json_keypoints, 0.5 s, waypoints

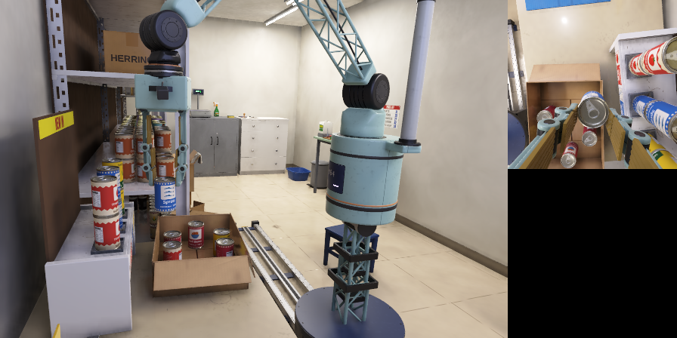R 831 358 1042, 0 0 -100, 97 -24 0, 51. Base. Camera 869 1215 1244, -29 -93 -21, -96 29 4
{"arm": {"points": [830.5, 357.6, 1161.7, 796.2, 366.5, 1041.7, 865.0, 349.9, 1041.7]}, "base": [0.0, 0.0, 0.000]}

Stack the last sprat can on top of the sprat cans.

{"arm": {"points": [901.4, 345.3, 1274.7, 874.3, 328.9, 1154.8, 927.5, 361.8, 1154.6]}, "base": [0.0, -0.2, 0.000]}
